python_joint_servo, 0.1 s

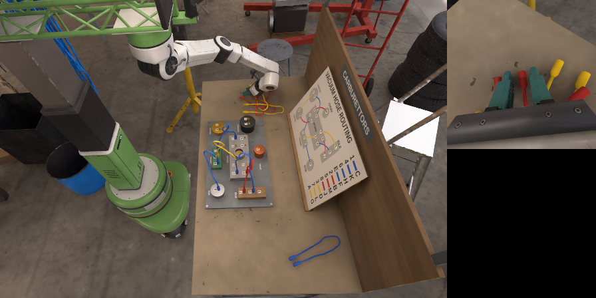R joints -59 67 117 46 -60 -89 36, 662 380 23, -54 44 -72, 63 77 0, 30. Torso joints 562. Base. Camera 591 -746 1125, -5 55 -84, 100 0 -7
arm.servo_j([-1.028, 1.162, 2.043, 0.808, -1.042, -1.552, 0.630])
arm.gripper.move(0.030)
torso.move(0.562)
base.move(0.000, 0.000, 0.000)

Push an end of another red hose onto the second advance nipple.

arm.servo_j([-1.024, 1.155, 2.041, 0.794, -1.038, -1.545, 0.635])
